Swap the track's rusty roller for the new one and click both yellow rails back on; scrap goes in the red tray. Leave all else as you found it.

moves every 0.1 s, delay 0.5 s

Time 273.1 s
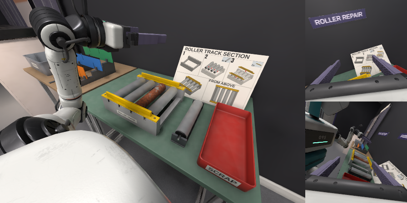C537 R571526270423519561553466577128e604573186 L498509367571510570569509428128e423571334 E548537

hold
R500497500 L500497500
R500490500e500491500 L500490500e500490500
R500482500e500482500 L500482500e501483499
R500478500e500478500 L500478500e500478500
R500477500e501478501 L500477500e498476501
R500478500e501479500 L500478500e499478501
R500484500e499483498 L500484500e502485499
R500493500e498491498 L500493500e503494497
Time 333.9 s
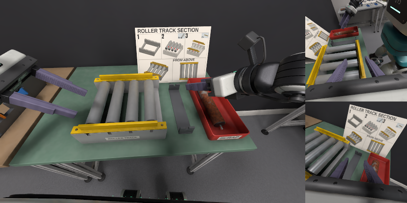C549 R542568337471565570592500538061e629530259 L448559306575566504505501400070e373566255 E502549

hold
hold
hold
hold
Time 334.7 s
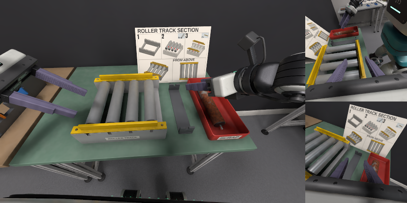C549 R542568337471565570592500538061e629530259 L448559306575566504505501400070e373566255 E502549

done
